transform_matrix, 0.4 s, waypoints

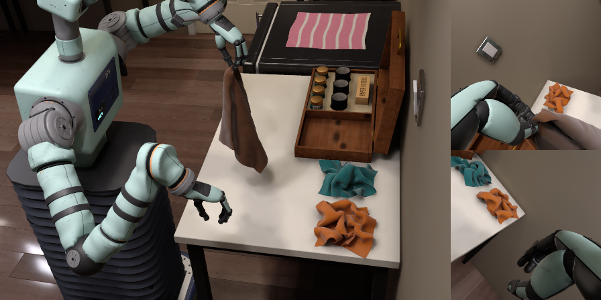R 469 -314 183, 0 0 -100, 100 9 0, 21, tips 13 23 104, 18 56 105, 3 56 105. L 479 -36 420, 0 0 -100, -94 34 0, 0, tips 13 -35 103, 16 -47 105, 4 -46 104. Base. Camera 771 -1158 1087, -23 75 -62, 97 21 -10
right matrix: -0.089 0.996 0.005 0.469 0.996 0.089 0.004 -0.314 0.003 0.005 -1.000 0.183; gripper: 0.021; thumb: 0.013 0.023 0.104; index: 0.018 0.056 0.105; middle: 0.003 0.056 0.105
left matrix: -0.341 -0.940 -0.003 0.479 -0.940 0.341 0.002 -0.036 -0.001 0.003 -1.000 0.420; gripper: 0.000; thumb: 0.013 -0.035 0.103; index: 0.016 -0.047 0.105; middle: 0.004 -0.046 0.104
base: 0.000 0.000 0.000

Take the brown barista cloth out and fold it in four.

right matrix: -0.096 0.995 0.009 0.469 0.995 0.096 0.000 -0.312 -0.001 0.009 -1.000 0.183; middle: 0.003 0.057 0.105
left matrix: -0.341 -0.940 -0.004 0.480 -0.940 0.341 -0.004 -0.034 0.006 0.002 -1.000 0.420; thumb: 0.017 -0.060 0.090; index: 0.017 -0.028 0.096; middle: 0.004 -0.039 0.101
base: 0.000 0.000 0.001
